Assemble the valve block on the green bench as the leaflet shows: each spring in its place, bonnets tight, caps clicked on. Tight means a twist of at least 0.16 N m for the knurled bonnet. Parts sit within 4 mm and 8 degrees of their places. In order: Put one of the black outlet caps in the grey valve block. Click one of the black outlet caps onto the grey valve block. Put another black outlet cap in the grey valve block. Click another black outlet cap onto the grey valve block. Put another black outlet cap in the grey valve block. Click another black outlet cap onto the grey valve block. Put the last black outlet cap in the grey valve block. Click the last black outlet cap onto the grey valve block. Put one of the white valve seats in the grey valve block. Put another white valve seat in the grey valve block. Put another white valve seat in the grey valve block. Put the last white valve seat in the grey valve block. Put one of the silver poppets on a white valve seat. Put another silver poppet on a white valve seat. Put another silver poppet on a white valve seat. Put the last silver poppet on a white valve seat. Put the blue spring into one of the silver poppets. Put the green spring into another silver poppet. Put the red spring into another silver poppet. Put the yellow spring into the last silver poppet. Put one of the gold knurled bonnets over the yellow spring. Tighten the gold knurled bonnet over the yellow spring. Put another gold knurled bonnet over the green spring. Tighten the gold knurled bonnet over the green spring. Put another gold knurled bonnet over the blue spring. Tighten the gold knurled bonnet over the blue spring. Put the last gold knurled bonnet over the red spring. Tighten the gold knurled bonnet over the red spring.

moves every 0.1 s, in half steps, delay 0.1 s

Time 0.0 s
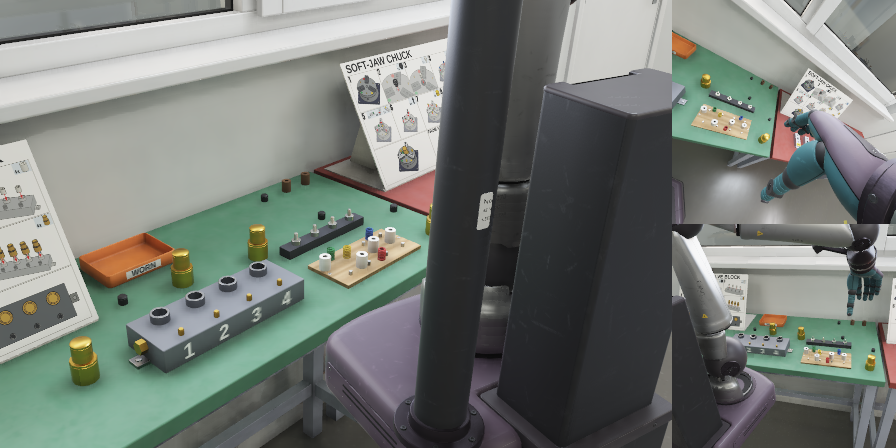C526 R565574523500600500450500586096t515488623i521606624m504606625r487607622l472604602e546509422

hold
B501496500
B503484500
B505469500
B508455500
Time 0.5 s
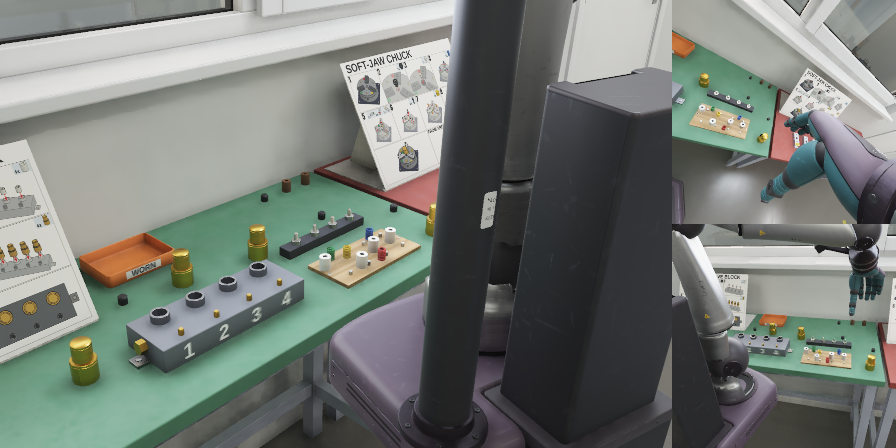C526 R568574525501600500450500586096t515488623i521606624m504606625r487607622l472604602e548509424

B509446500
R502500502 B510442500
B509444500
B508452500
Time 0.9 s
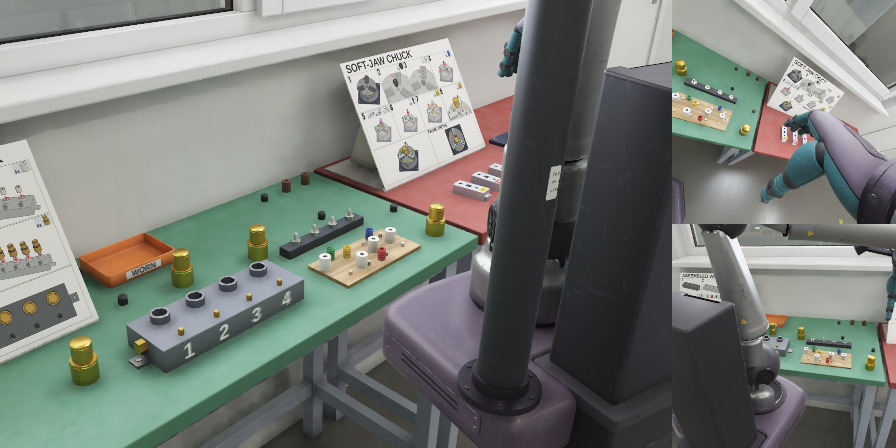C526 R586575541500600500450500586096t515488623i521606624m504606625r487607622l472604602e564509438

B506463500
B504478500
hold
hold
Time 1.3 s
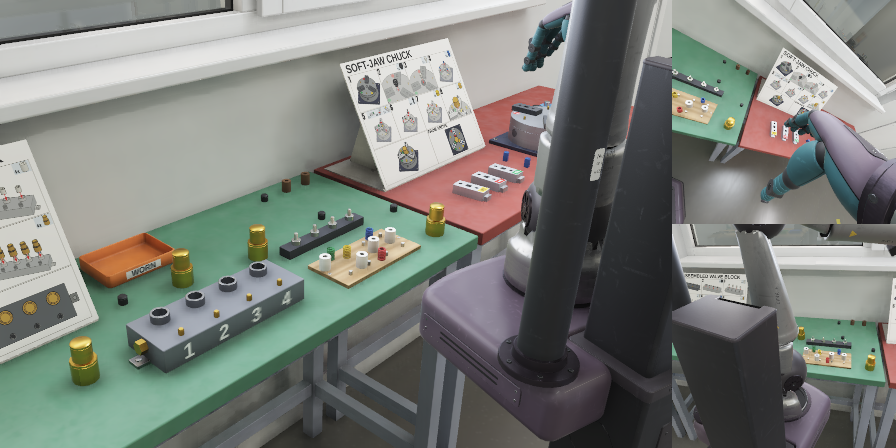C526 R597575550500600500450500586096t515488623i521606624m504606625r487607622l472604602e577509448

hold
hold
hold
hold
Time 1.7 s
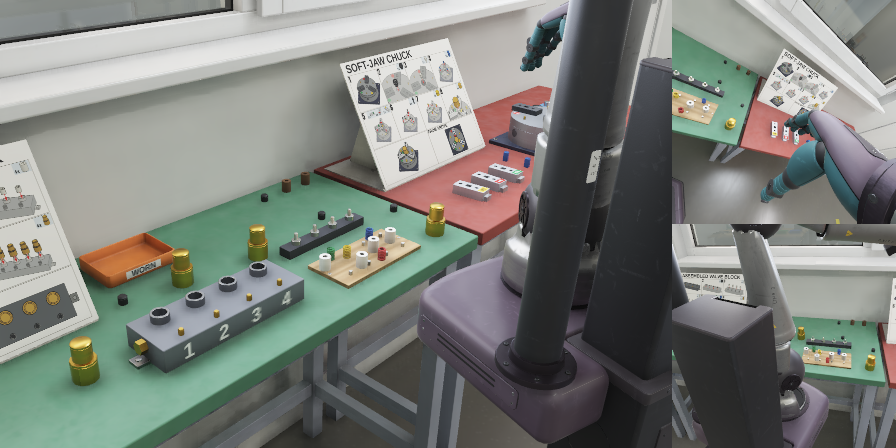C526 R596574549500600500450500586096t515488623i521606624m504606625r487607622l472604602e577509448

hold
hold
R500506500
R500518500e500518500
R500534500e500536500
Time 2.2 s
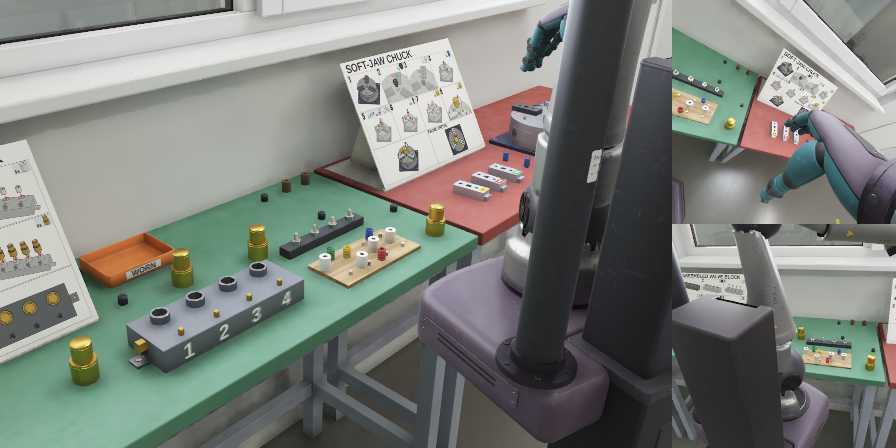C526 R596575549500600500450500586096t515488623i521606624m504606625r487607622l472604602e577509448

R502550498e500550500
R502560498e500552502
R500560498e500552502
R500558500e500552502
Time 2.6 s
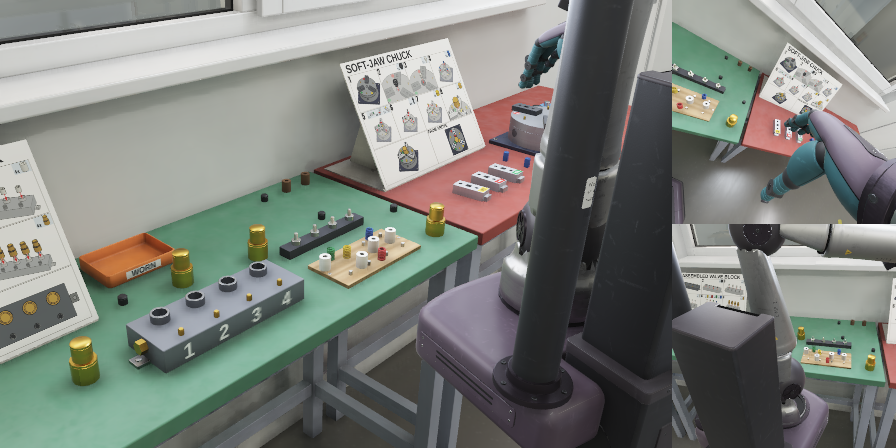C526 R596584549500600500450500586096t515488623i521606624m504606625r487607622l472604602e577516449

R500554500e500552500
R500552500e500552500
R500550500e500552500
R500550500e500552500
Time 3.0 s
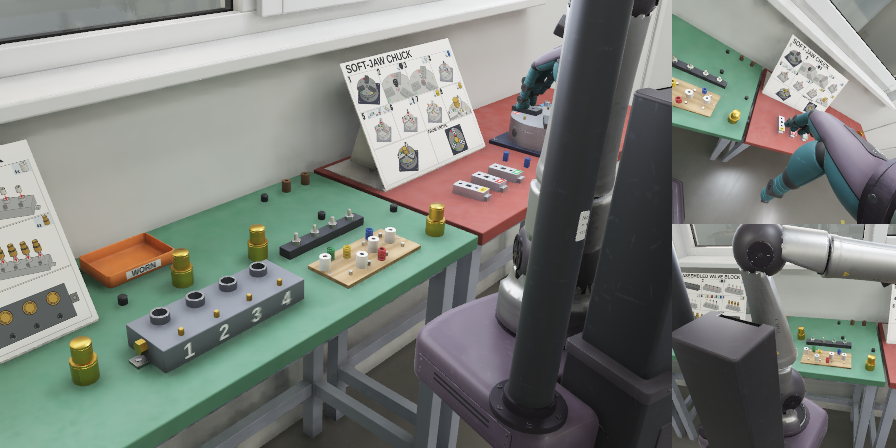C526 R596593549500600500450500586096t515488623i521606624m504606625r487607622l472604602e577525449

R502550500e500552500
R502550498e500552500
R502548498e500552498
R500540498e500552498
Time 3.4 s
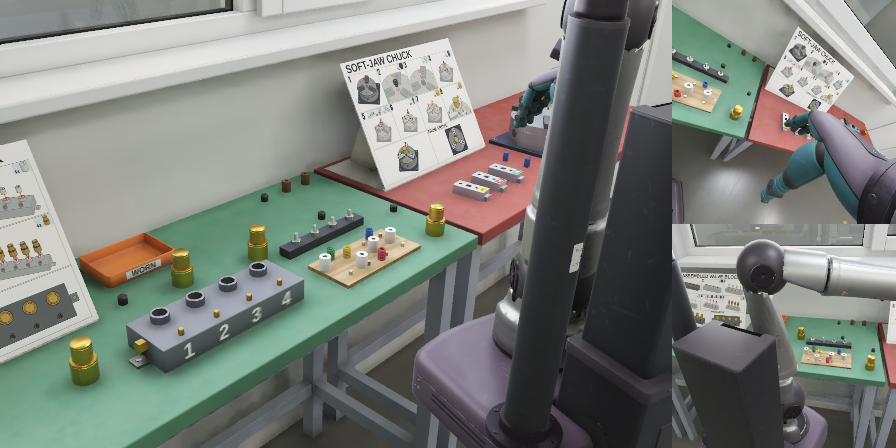C526 R596602549500600500450500586096t515488623i521606624m504606625r487607622l472604602e577534449

R500528500e500542498
hold
hold
hold
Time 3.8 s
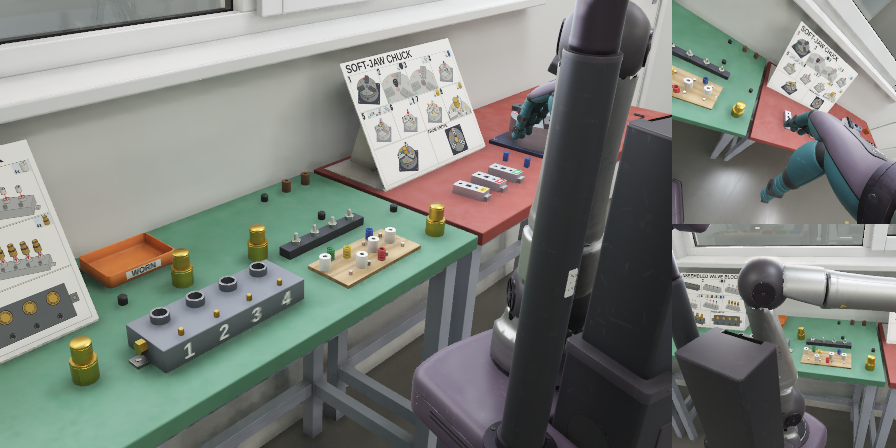C526 R596606549500600500450500586096t515488623i521606624m504606625r487607622l472604602e577541448

hold
Rm500499500
Ri498500500m500485500r500492501l500499501
Ri496500500m500453485r500462496l502480507
Ri495500500m501446465r502438471l505448498
Rm502461454r502449450l507439471
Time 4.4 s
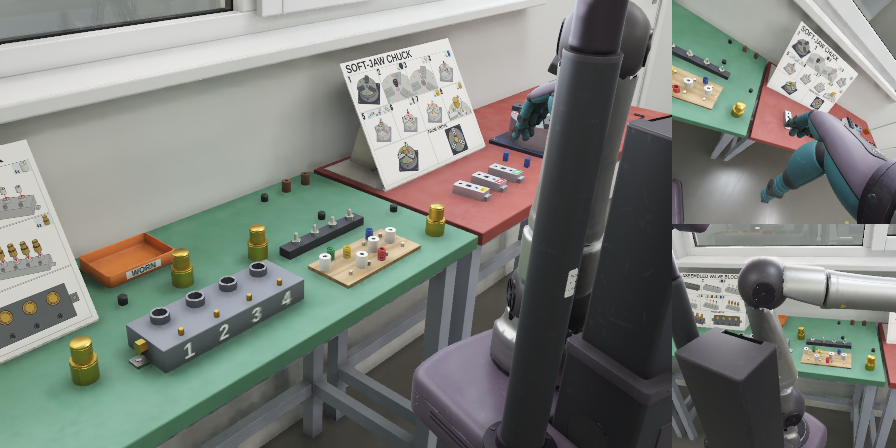C526 R596607549500600500450500586092t515488623i519605624m504583623r487591623l472598605e577541448

Ri498500500m502484466r503476452l505461452
Rl502488465
Rl500501484
Rr500500498l500501496
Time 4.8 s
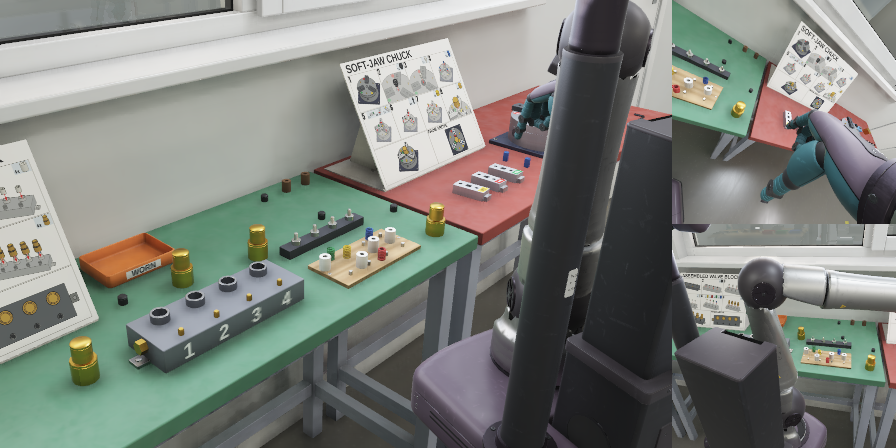C526 R596607549500600500450500586072t515488623i515605624m506544576r490540568l479538565e577541448

R492496502t500511501i500489501m500500499l500501497
R478492506
R452488514t500514501i500486501
R424492522500498500500t500512500i500487500
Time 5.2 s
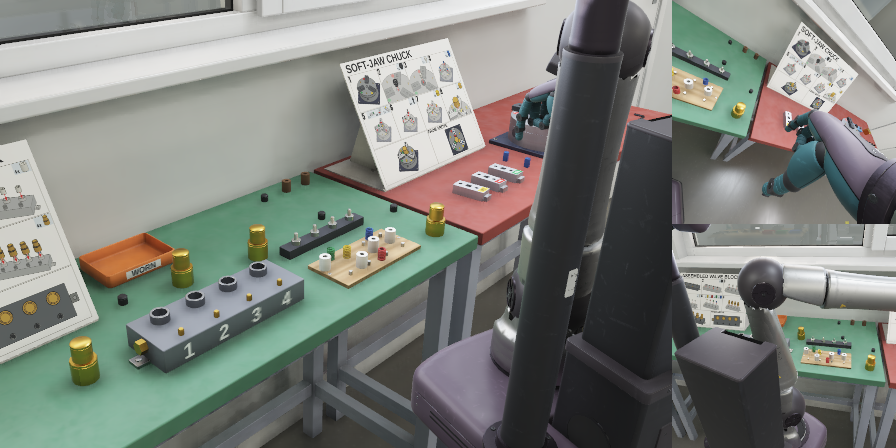C526 R595606550500600500450500586058t515497624i515596625m506544574r490540566l478539560e577541448

R400496530t500513500i500487500
R382502536500496500500t500512500i500488500
R376506538500496500500t500511500i500488500
R374508538500494500500t500510500i500488500
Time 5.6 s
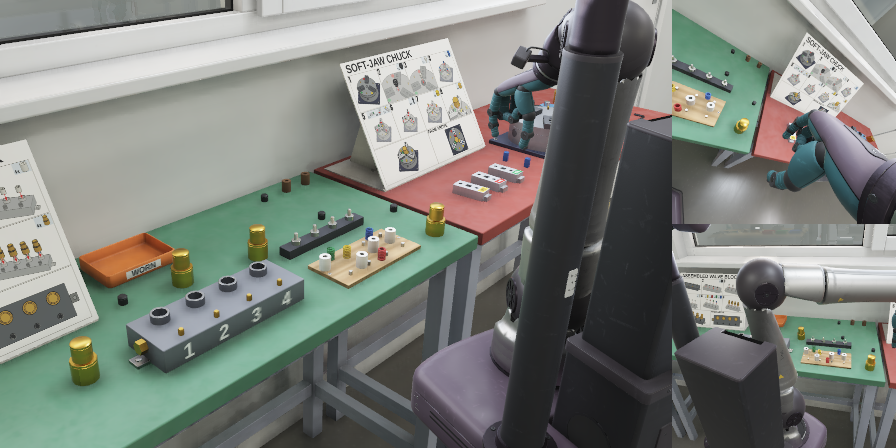C526 R580605554500600500449501586035t515512624i515580625m506544574r490540566l478539560e578541448

R376512536502494500500t500509500i500495500
R376516536502494502500t500508500i500495500
R376520536502494502500t501506498i501491498m500500499r500501499l501500499
R378522538500494502500t500503500i500498500m500500501r500501500l501500500
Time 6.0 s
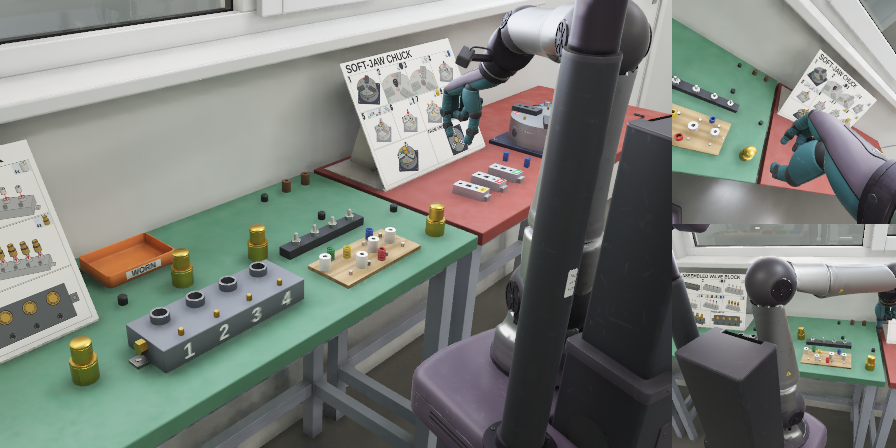C526 R558607561501600500446501584018t515523625i515570625m506544574r490540566l478539560e578541453

R378526538500492500500t500509498i500492498m500500499r500500499l500500499
R380532536500492500500t499500501i499503501m500500501r500500501l500499500
R380538534502492500500
R382542534502494502500l500500501
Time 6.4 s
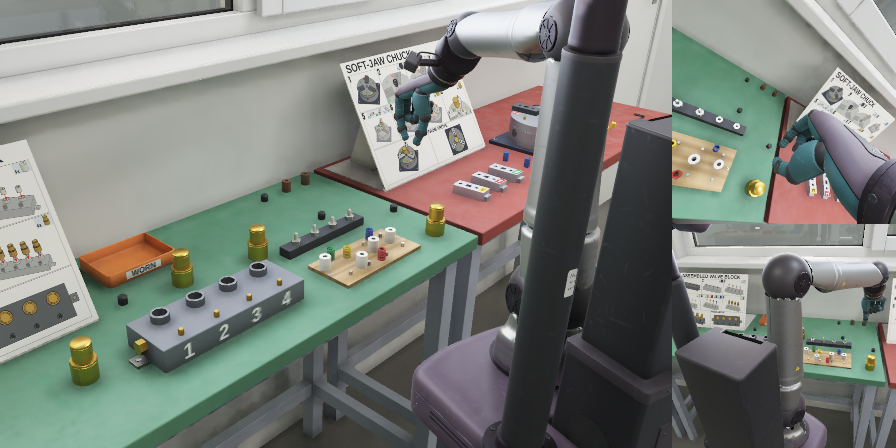C526 R537612567501600499442501582008t515530623i516563624m506543574r490540566l479539559e575541463

R384550534502494502500t500498500
R390556532500494502500
R396566530500494500500
R402576528502494500500
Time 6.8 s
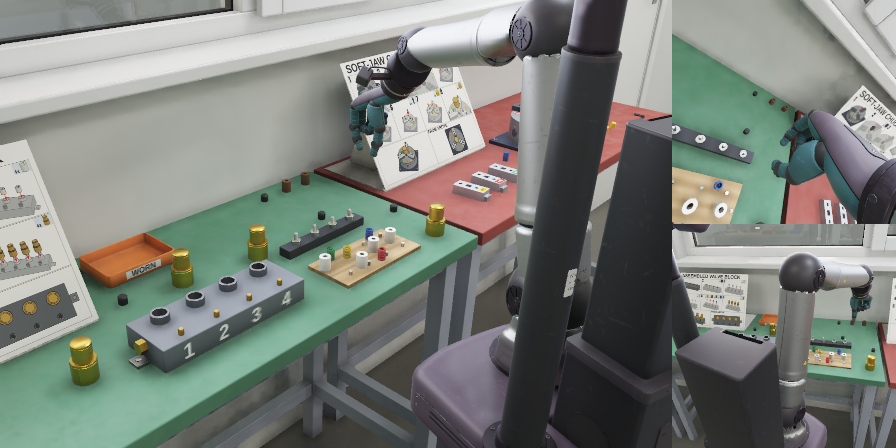C526 R517620573500600500439501579014t515526624i515567625m506544575r490540567l478539560e569544475

R416590524
R430602520502496502500
R452604514
R472594508
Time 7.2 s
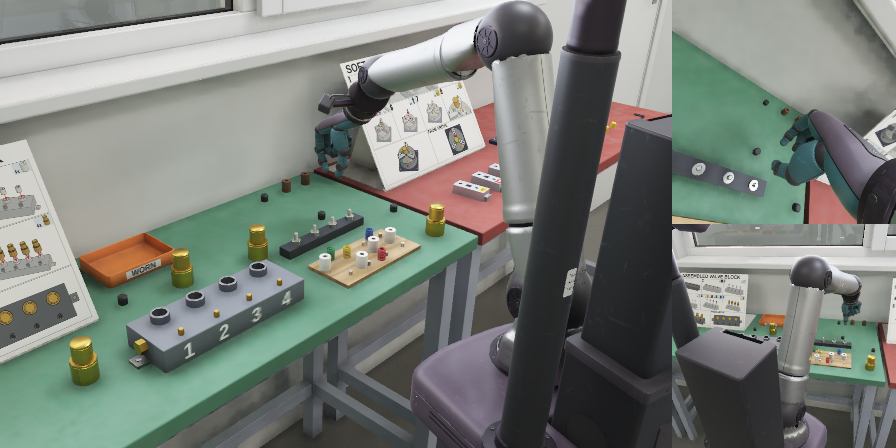C526 R501635578501600500437501577014t515526624i515567625m506544575r490540567l478539560e561549487

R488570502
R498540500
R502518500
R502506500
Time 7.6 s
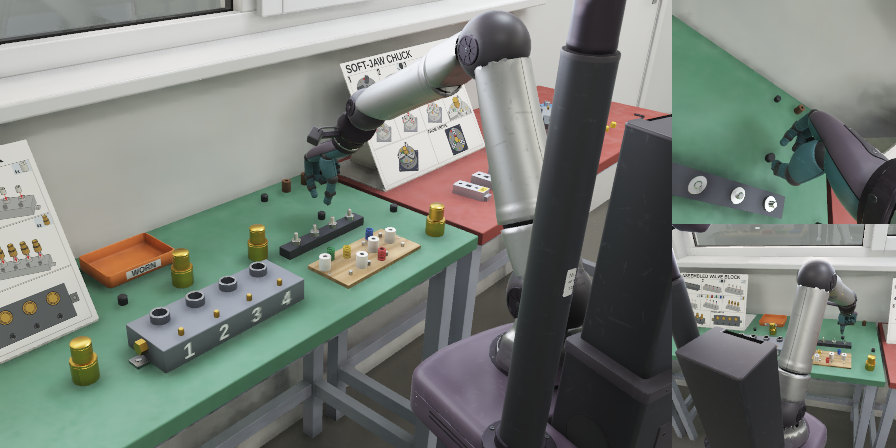C526 R497648579500600500436500577014t515526624i515567625m506544575r490540567l478539560e557553494

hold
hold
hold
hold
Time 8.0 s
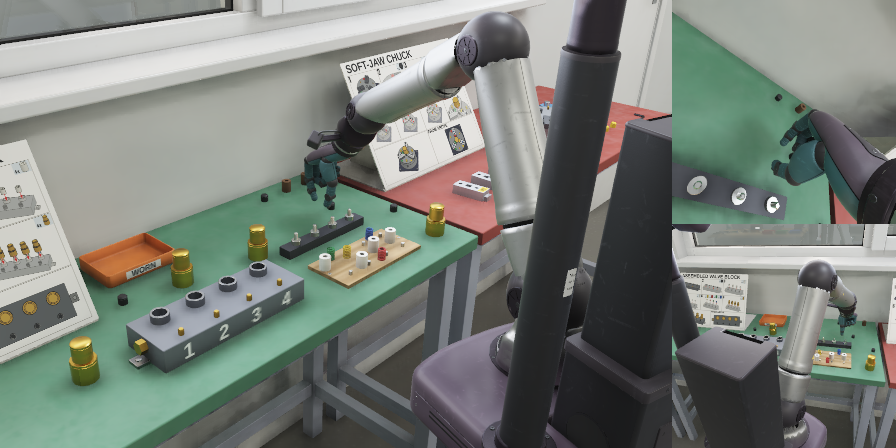C526 R497649579500600500436500577014t515526624i515567625m506544575r490540567l478539560e557553494

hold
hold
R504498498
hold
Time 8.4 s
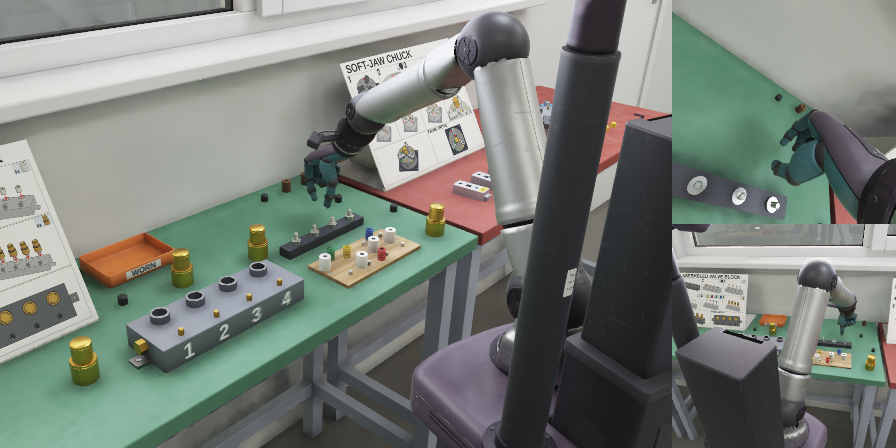C526 R497649579500600500436500577014t515526624i515567625m506544575r490540567l478539560e557553494

hold
hold
R504488506
R510478518
R520474542
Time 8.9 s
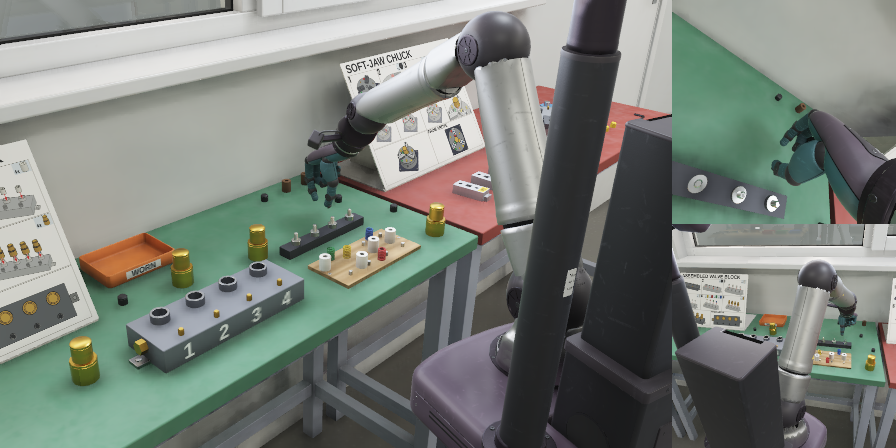C526 R498649579500600500436500577014t515526624i515567625m506544575r490540567l478539560e557553494

R530478566
R538488584
R540498590
R536508578
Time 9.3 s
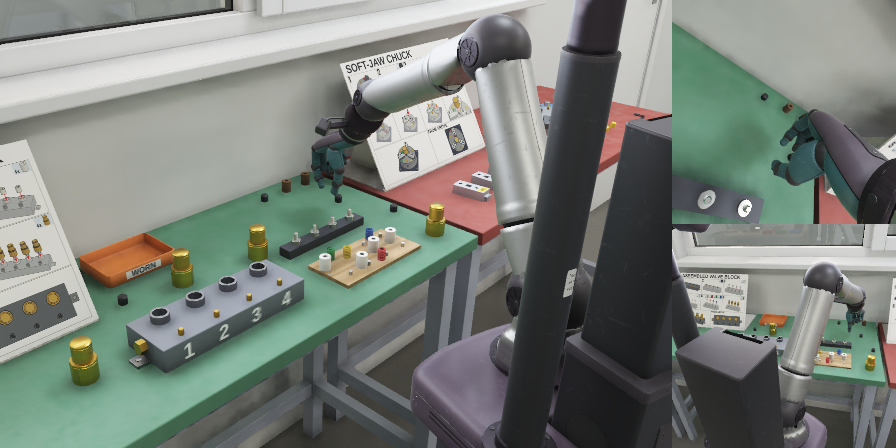C526 R502645589500600500436500577014t515526624i515567625m506544575r490540567l478539560e559555499

R528516560
R516516536
R508512516
hold
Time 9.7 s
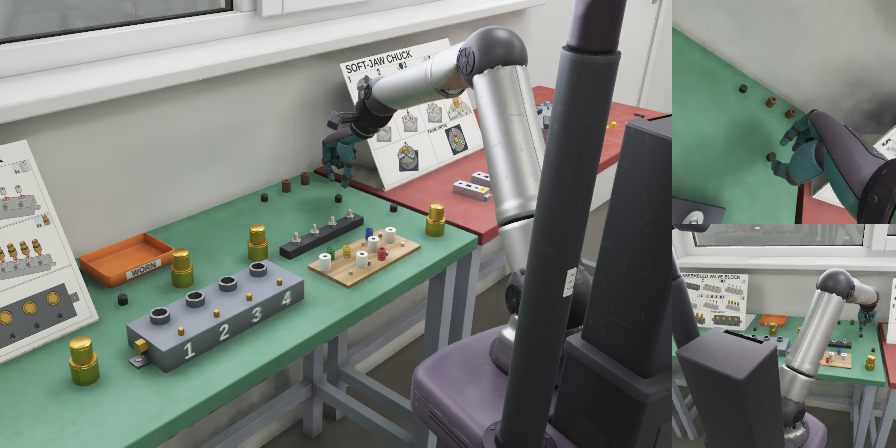C526 R507648600500600500436500577014t515526624i515567625m506544575r490540567l478539560e560561507

R502504498
hold
hold
hold
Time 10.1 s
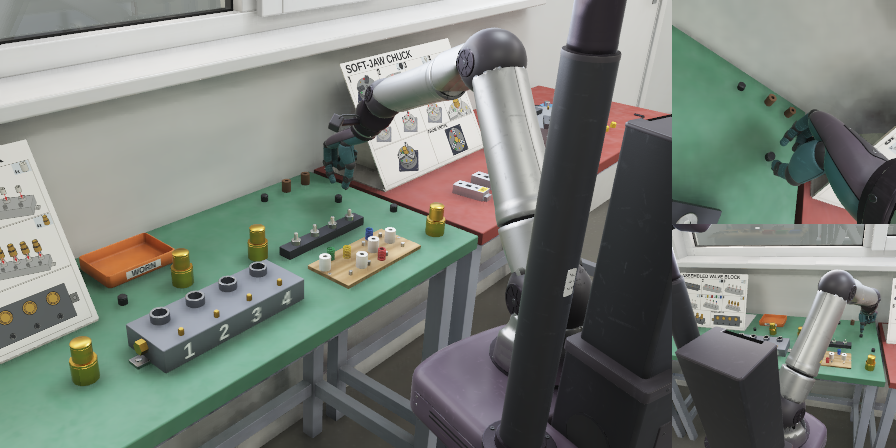C526 R507649601500600500436500577014t515526624i515567625m506544575r490540567l478539560e561561508

hold
R502508500
R502518500
R504530500
R502536500
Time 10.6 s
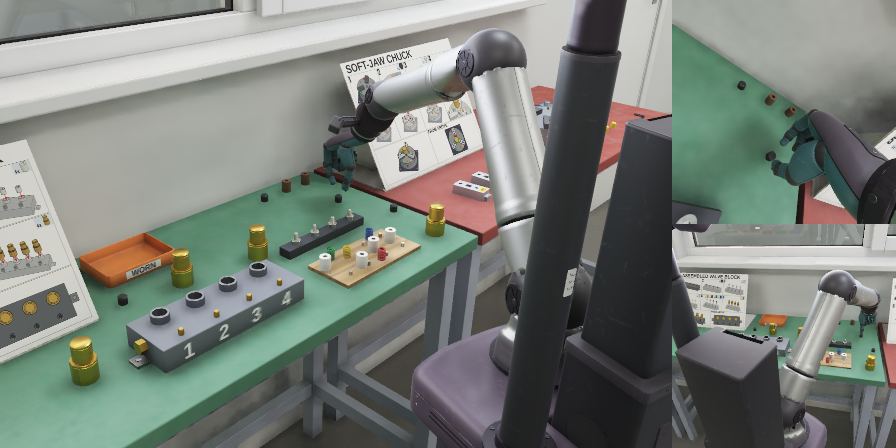C526 R507650601500600500436500577014t515526624i515567625m506544575r490540567l478539560e561562509

R502534500
R502528500
R502516498
hold
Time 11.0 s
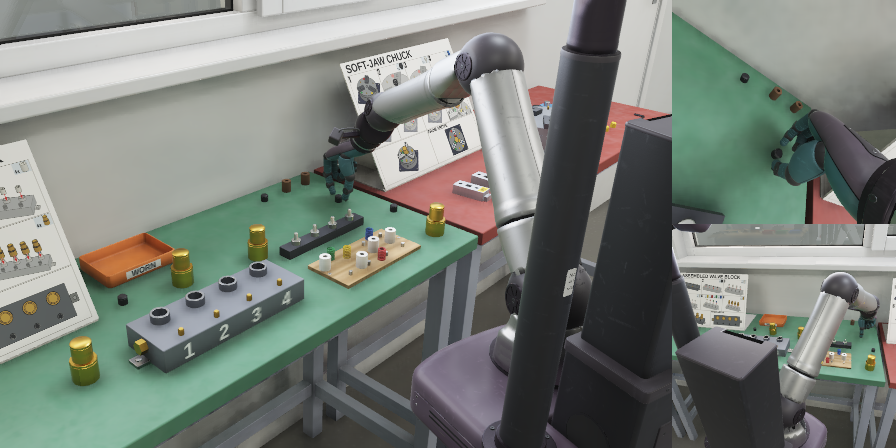C526 R507656601500600500436500577014t515526624i515567625m506544575r490540567l478539560e561564511

hold
hold
Rt500505500i500495500
hold
Rt500505500i500494500
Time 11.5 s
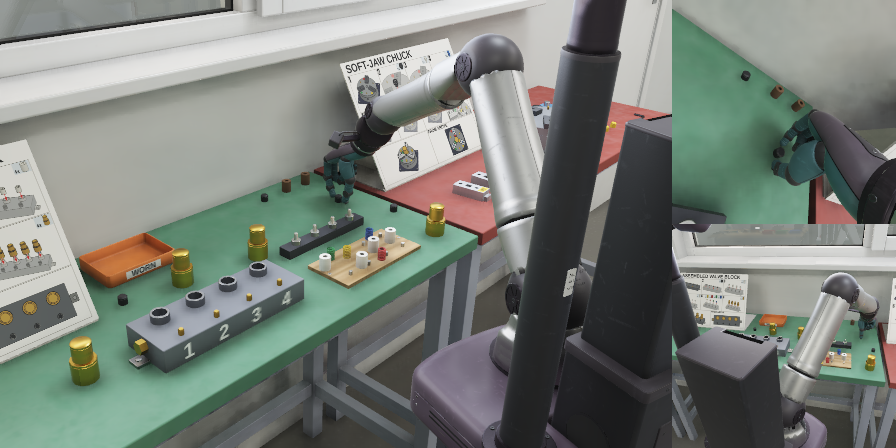C526 R507657601500600500436500577013t515527624i515566626m506544575r490540567l478539560e561564511

Rt500504500i500494500
Rt500504500i501494500
Rt501500500i500498500
Rt501504499i501495498m500500498r500500498l500500499
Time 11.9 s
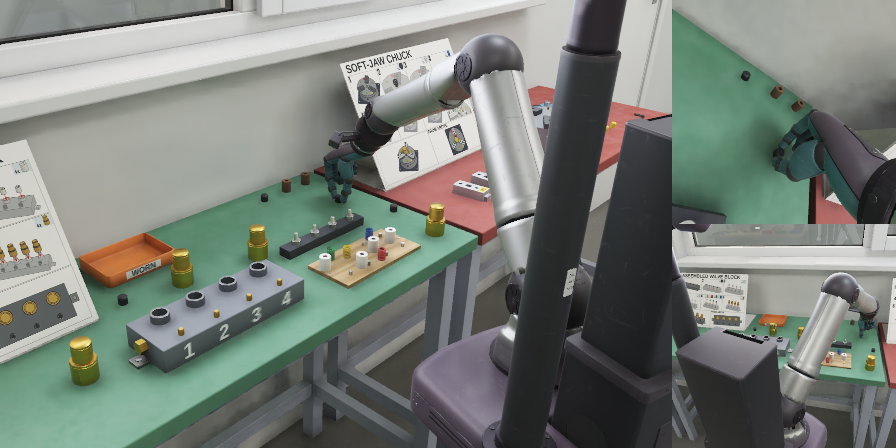C526 R507657601500600500436500577005t515532625i515560626m506544575r490540567l478539560e561564511

Rt501506498i501493497m500500497r500500497l501500497
R502496498t500509498i501492498m500500497r500500497
R502490498i501493498m500500497r500500497l501500497
R500476496t500508498m500500497r500500497
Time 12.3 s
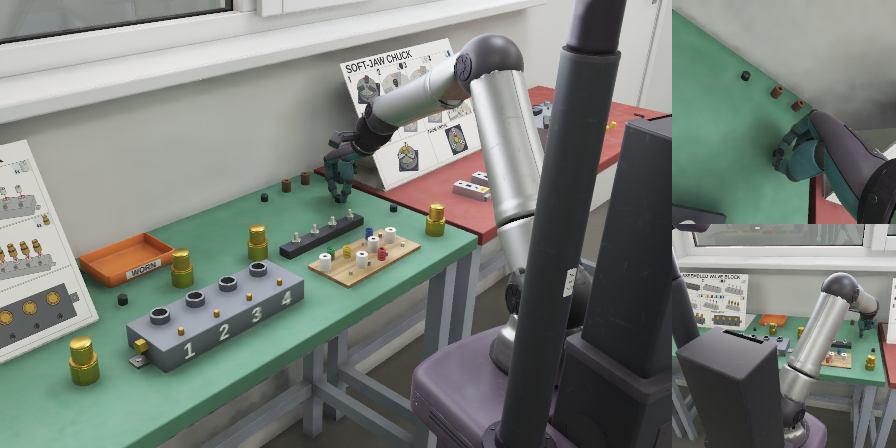C526 R507657601500600500436500577004t515532624i516559625m507544572r490540564l479539558e561564511

R496458490t500507498m500500497r500500497l500500498
R486446468
R474446434m500500497r500501498l500501498
R460454400
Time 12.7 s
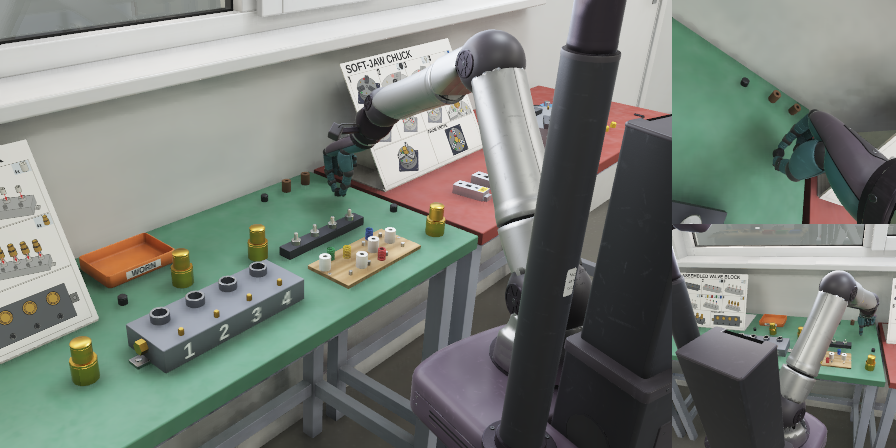C526 R506651599500600500436500577004t515532624i516559626m507544569r490540561l479539555e561561508

R452464382
R448472372t501507498m500500498r499501498l500501499
R448478372
R446482370
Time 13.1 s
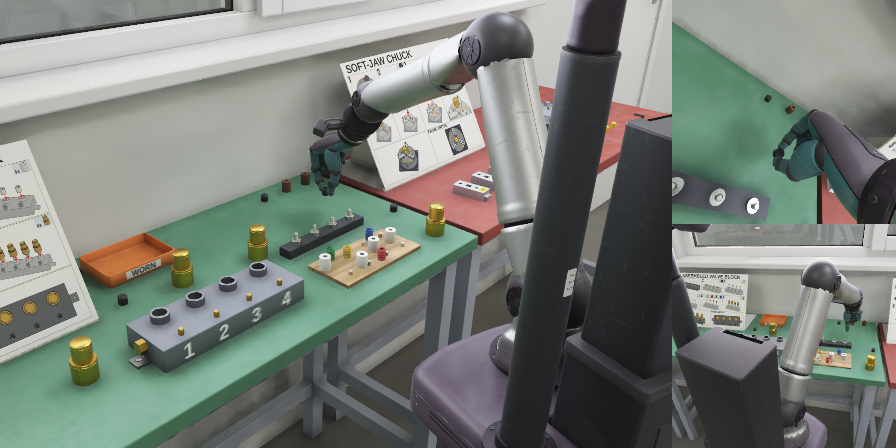C526 R499645581500600500436499577004t515532624i516559626m507544566r490541559l479540553e558553494

R446484370
R446486368
R448488368
R448490368
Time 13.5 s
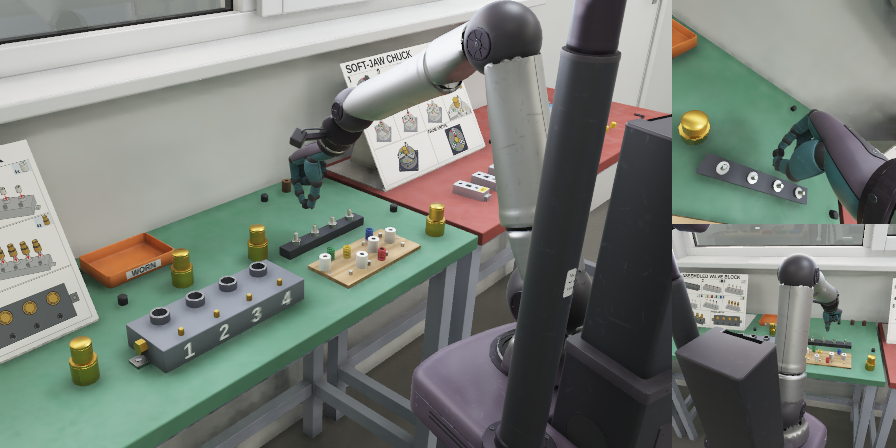C526 R489642559500600501436499577004t515532624i516559626m507544565r490542558l478541553e557547479

R448490370
R446492370
R446492370
R446494370
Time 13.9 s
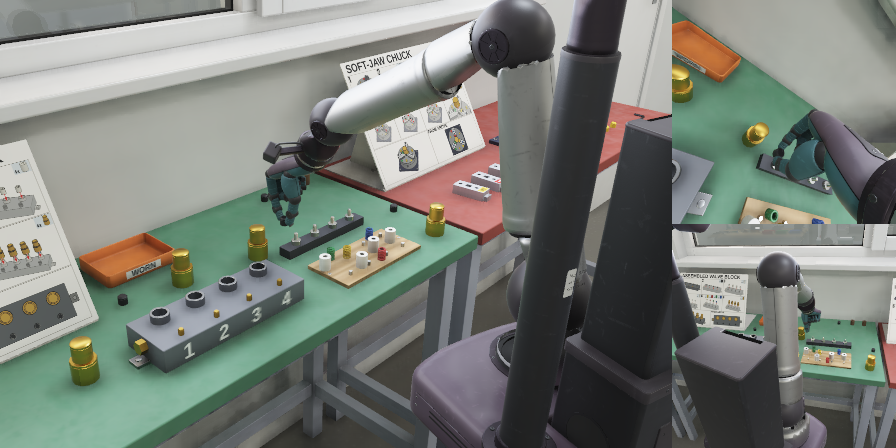C526 R480641536500600500436500577004t515532624i516559626m507544565r490542558l478541553e557544466

R448494368
R448494368
R448496368
R448498370
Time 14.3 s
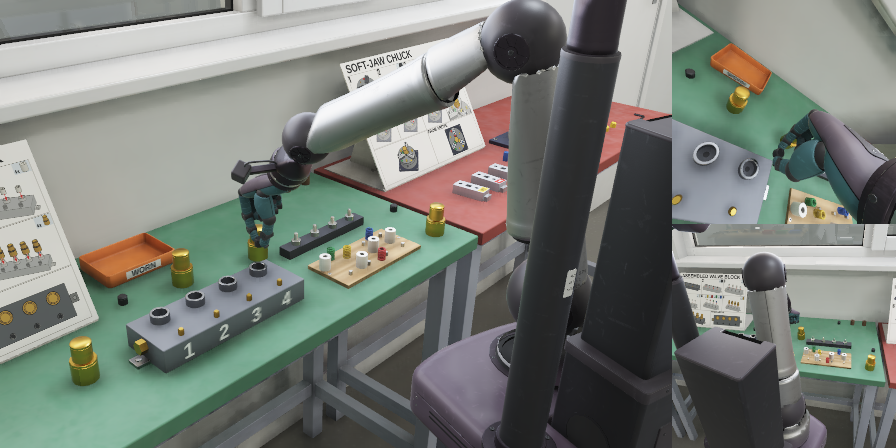C526 R471640514500600500436500577004t515532624i516559626m507544565r490542558l478541553e557543457

R446498370
R446498368
R446498368
R448500368
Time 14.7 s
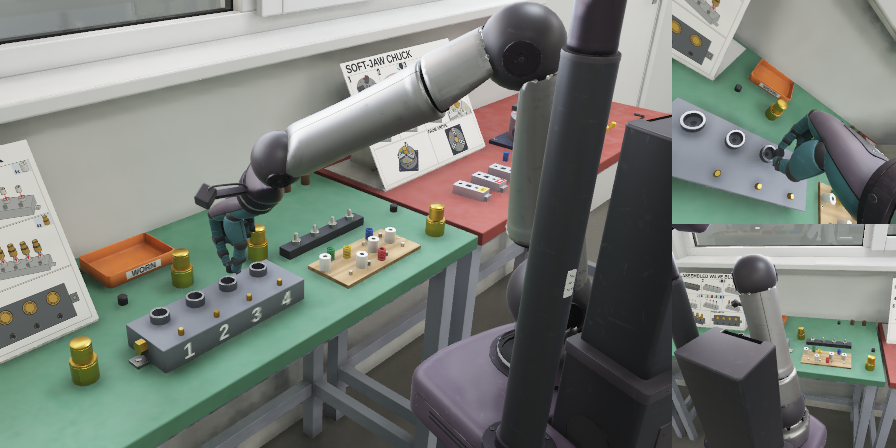C526 R461640492500600500436500577004t515532624i516559626m507544565r490542558l478541553e555544452

R448502370
R452506382
R460512400
R474514432
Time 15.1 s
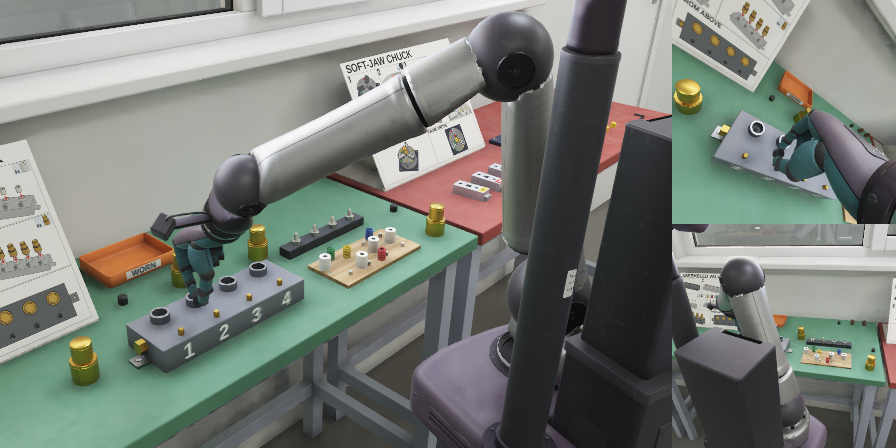C526 R452640469500600500436500577004t515532624i516559626m507544565r490542558l478541553e550546446

R488514464498498500500
hold
R500506498
R502502500500500500500
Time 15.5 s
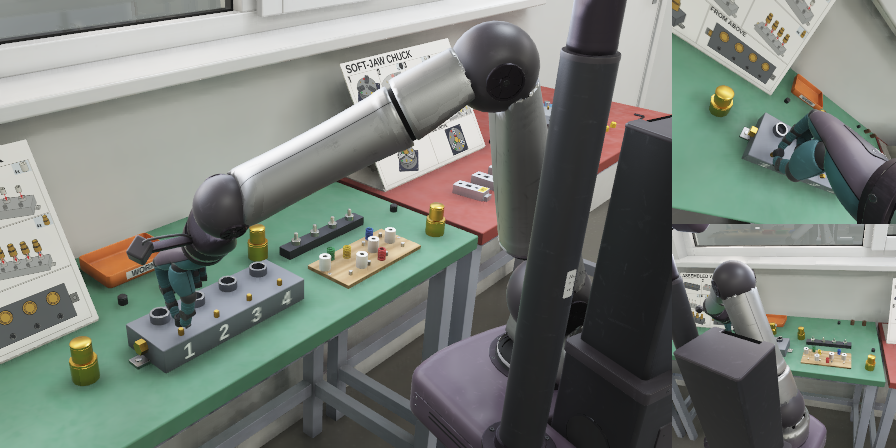C526 R448642461500600500436500577004t515532624i516559626m507544565r490542558l478541553e546547443

hold
hold
R502502504
R500506508
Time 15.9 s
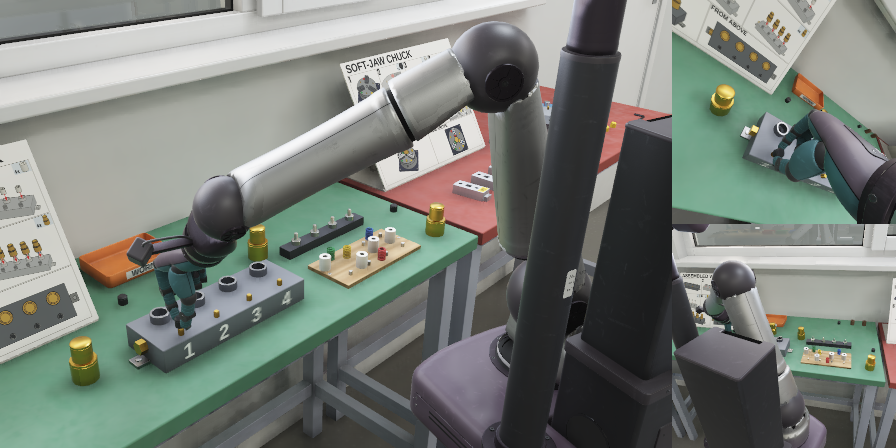C526 R448643461500600500436500577004t515532624i516559626m507544565r490542558l478541553e546547443

R500510508
R500510504
R502510502
R502512500
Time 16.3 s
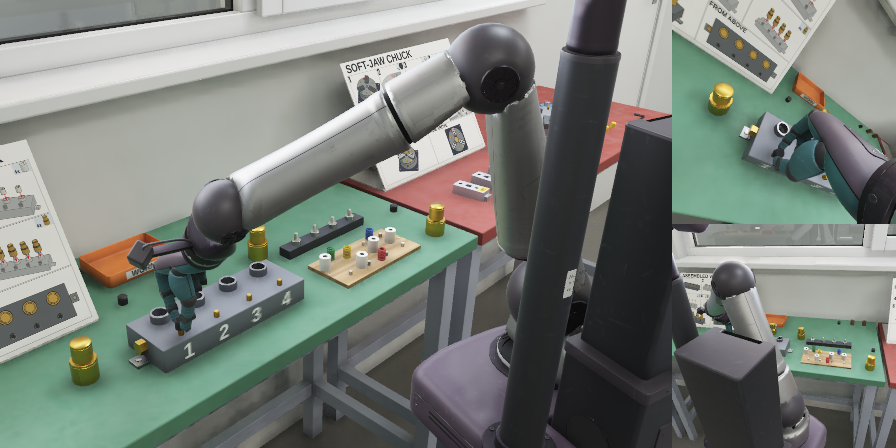C526 R448645462500600500436500577004t515532624i516559626m507544565r490542558l478541553e545548443

R502512500
R502510500
R502506500
hold
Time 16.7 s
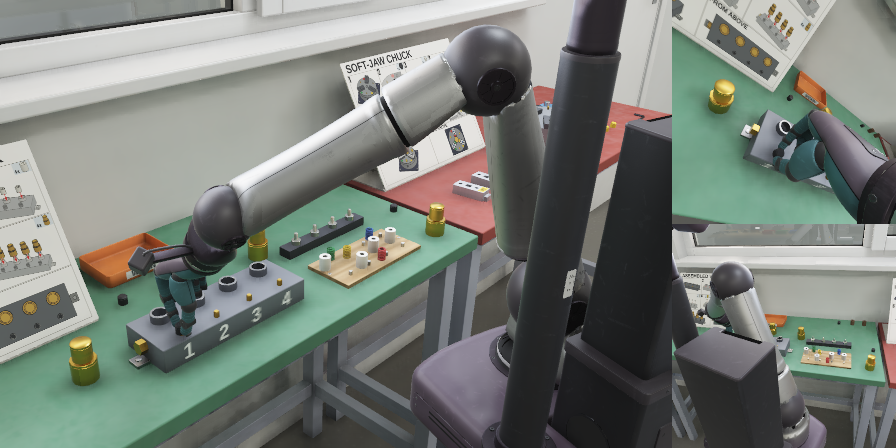C526 R448647462500600500436500577004t515532624i516558626m507544565r490542558l478541553e544548443

hold
hold
Rt501504499i501497499
Rt500499500i500499500
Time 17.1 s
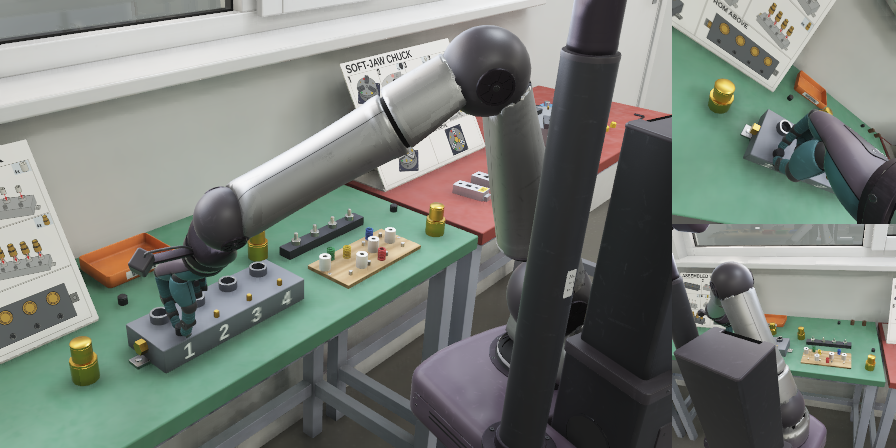C526 R448647462500600500436500577004t515532624i516559626m507544565r490542558l478541553e544548443

Rt500498500i500502500
Rt500496500i499504500
Rt500493500i499509500m500500502r500500502l500500502
R502498500t500496500i499507500m500499505r500499505l500500503
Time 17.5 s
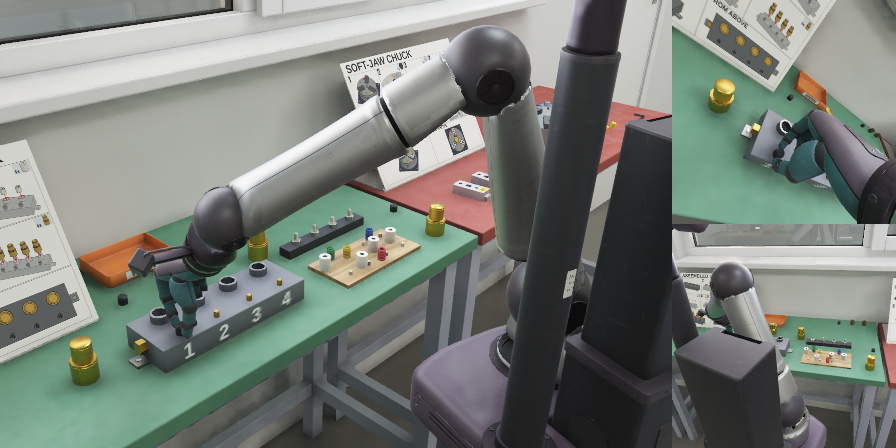C526 R448647462500600500436500577009t515529624i515562626m507544565r490542558l478541553e544548443

Rm500500504l501498505
Rt500501500m499501504r500499505l501498503
R502492500m499501503l501499503
R504484500m500500502l500500502
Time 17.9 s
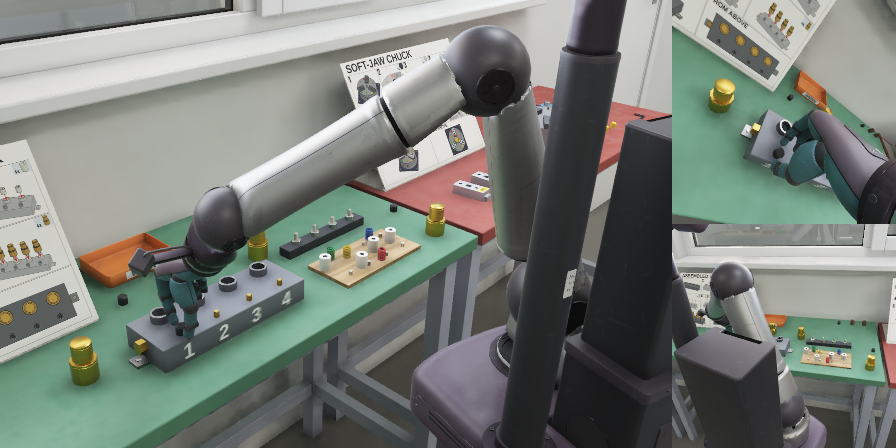C526 R448647462500600500436500577015t515526624i515568626m506544570r490540564l479539558e544548443

R506476496m500500502r500500501
R512472490m500500502
R516476482m500500502
R524484478
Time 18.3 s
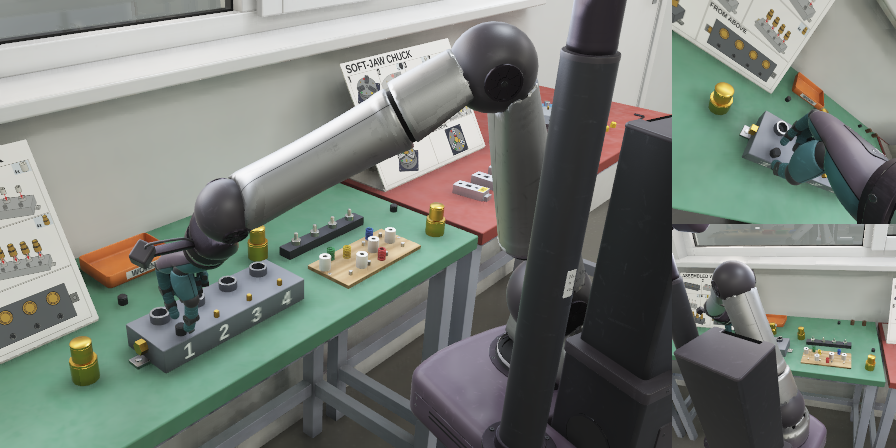C526 R449643461500600500436500577015t515526624i515568626m506544573r490540566l478539559e546548443

R522496478m500500501
R516504486
R508512494
R504516496
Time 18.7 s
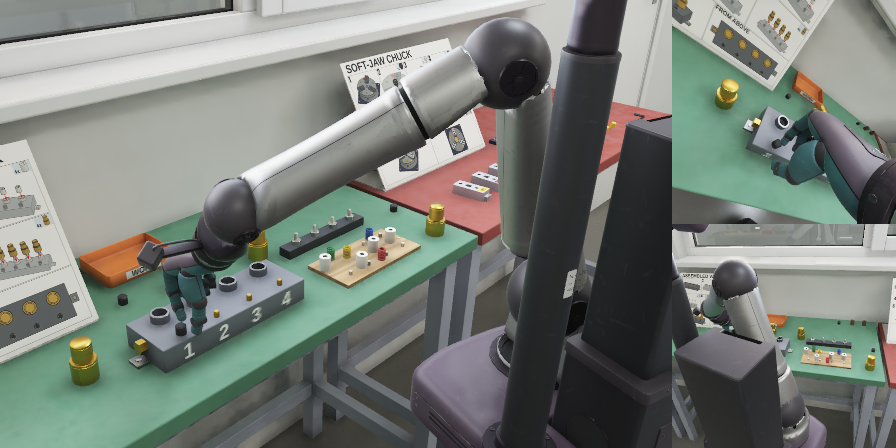C526 R452643457500600500436500577015t515526624i515568626m506544574r490540566l478539559e549546443

R504516498
R506516498i500499500
R506518498
hold
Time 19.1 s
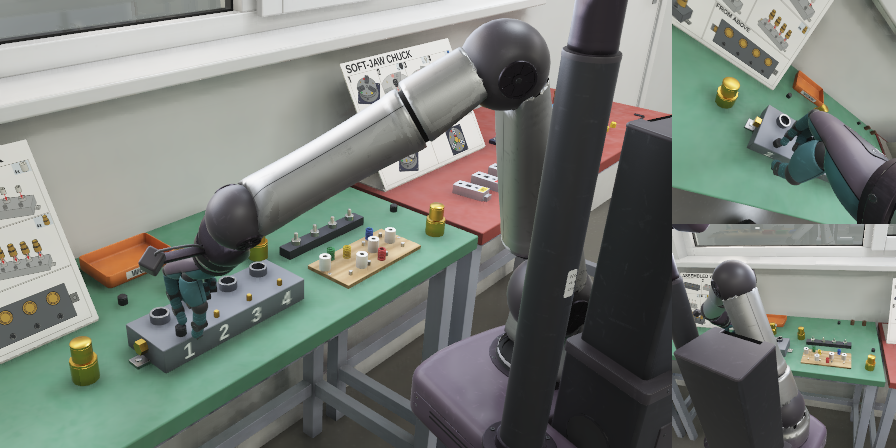C526 R452644457499600500436499577015t515526624i515568625m506544574r490540566l478539559e548547443

hold
hold
R504500498i501498500
R502484502
R488476516498498498500
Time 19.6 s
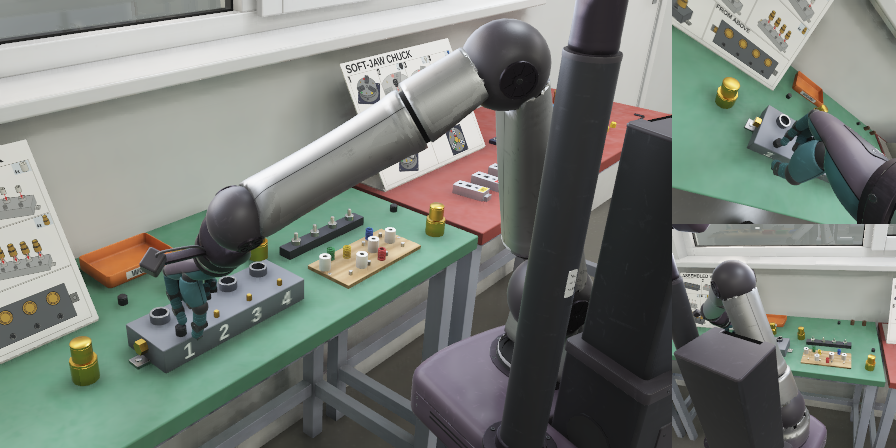C526 R452644457499600501436499577015t515526624i515569626m506544574r490540566l478539559e549547442

R470472538498494500500
R448480560500486500500
R430488578500478500500i499500500
R420494590500470500500
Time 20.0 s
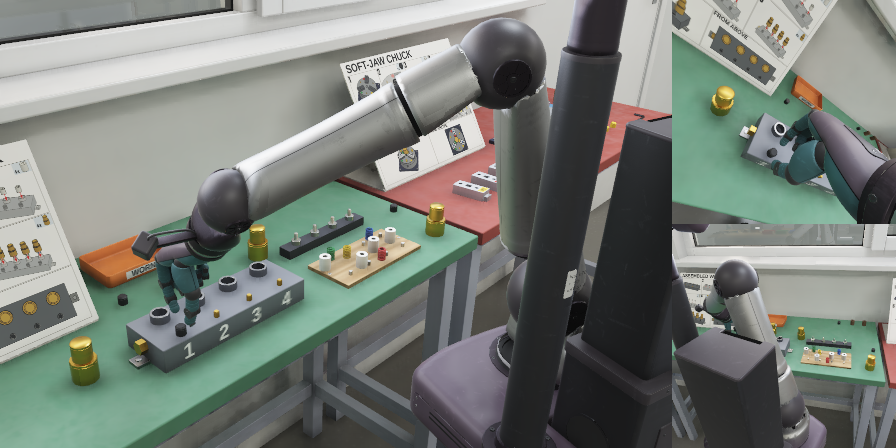C526 R448640462500600500433500575014t515526624i516567626m506544574r490540566l478539559e547547445

R418500594500466500500
R418504596500462502500
R416508594500462502500
R418514594500464502500
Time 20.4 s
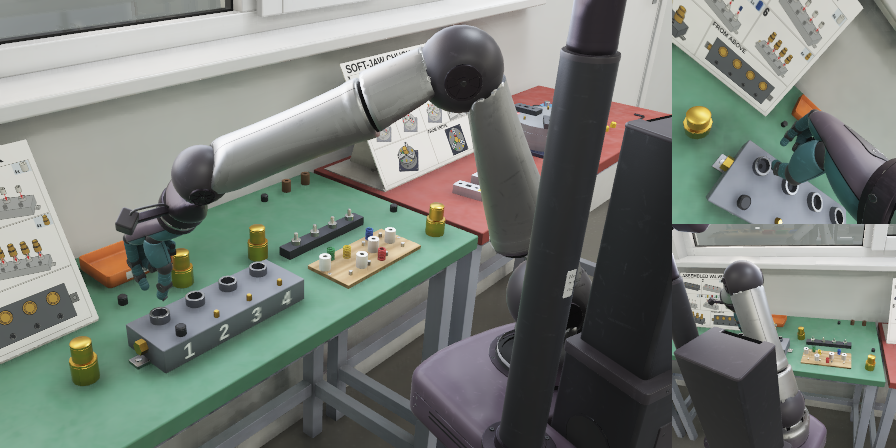C526 R434640477501600500420501561014t515526624i515567626m506544574r490540566l478539559e537551453

R422522588500470502500
R438532572500478502500
R456536550498486502500
R476530526
